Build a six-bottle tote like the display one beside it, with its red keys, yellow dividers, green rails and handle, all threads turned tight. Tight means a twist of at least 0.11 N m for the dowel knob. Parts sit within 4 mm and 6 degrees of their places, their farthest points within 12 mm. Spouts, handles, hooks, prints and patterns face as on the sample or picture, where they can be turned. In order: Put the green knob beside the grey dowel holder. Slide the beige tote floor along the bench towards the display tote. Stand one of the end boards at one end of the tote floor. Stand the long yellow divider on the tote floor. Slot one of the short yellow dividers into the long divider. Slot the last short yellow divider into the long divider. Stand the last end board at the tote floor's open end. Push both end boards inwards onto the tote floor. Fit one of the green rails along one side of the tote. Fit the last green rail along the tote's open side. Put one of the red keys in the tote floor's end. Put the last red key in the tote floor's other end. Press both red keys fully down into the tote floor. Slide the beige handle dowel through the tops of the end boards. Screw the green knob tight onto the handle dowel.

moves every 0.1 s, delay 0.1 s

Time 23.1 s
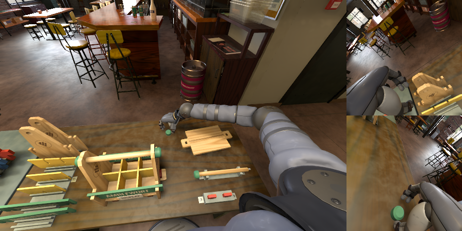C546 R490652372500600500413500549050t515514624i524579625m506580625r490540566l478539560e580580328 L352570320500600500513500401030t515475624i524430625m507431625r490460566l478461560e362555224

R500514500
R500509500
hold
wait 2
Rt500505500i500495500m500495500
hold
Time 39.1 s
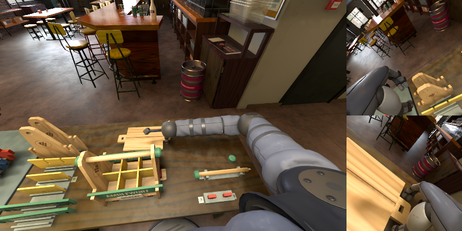C546 R488654362500600500491500600067t515506625i523587625m506587626r490540565l479538558e569588328 L352571320500600500513500401030t515475624i524430625m507431625r490460566l478461560e362555224

hold
R500498500t500496500i500505500m500505500l500501501 L501501501
R500487500t500487500i500514500m500513500 L503509504501501500500
R503476500500500501500t500483499i500517499m500518500 L507519509502501500500
R516474499500501505500t500487498 L509526513504501501500
R530478497499501510500i500506499 L511529515504502501500
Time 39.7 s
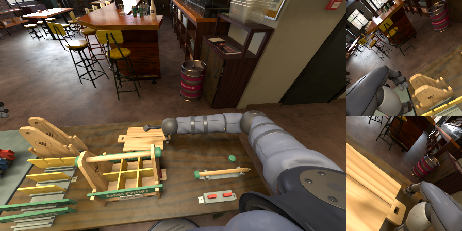C546 R489647362499600500491500600096t515492624i524603625m507602626r490541566l479539559e571586328 L354576322500600502512502401030t515475624i524430625m507431625r490460566l478461560e362556223

R543481497499501513500e557481481 L511525512504502501500
R549482497499501514500e562476474 L509518509503501500500
R551481497498501514500e560473468 L504510505
R549481496498500513500e555468465
R546481497499500511500
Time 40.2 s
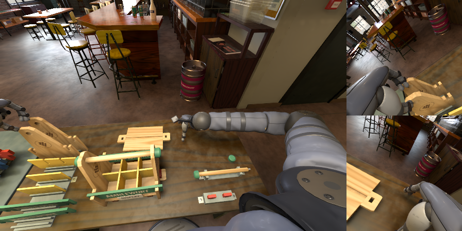C546 R512637360475597498493500600096t515488623i524605625m507606626r490541566l479539559e599575317 L357586328500600507510507401030t515475624i524430625m507431625r490460566l478461560e362561224

R543482497499501510500
R535486498499501508500
R525489499499500505500
R513494500500500502500
hold
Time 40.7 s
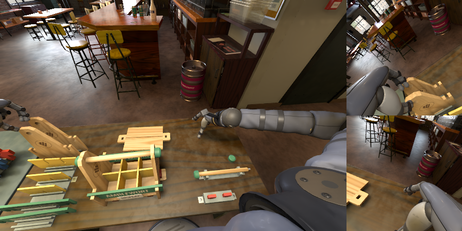C546 R530629359462592497494500600096t515488623i524605625m507606626r490541566l479539559e618561301 L357586328500600507510507401030t515475624i524430625m507431625r490460566l478461560e362561224

hold
R500500500
hold
hold
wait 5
L500507499
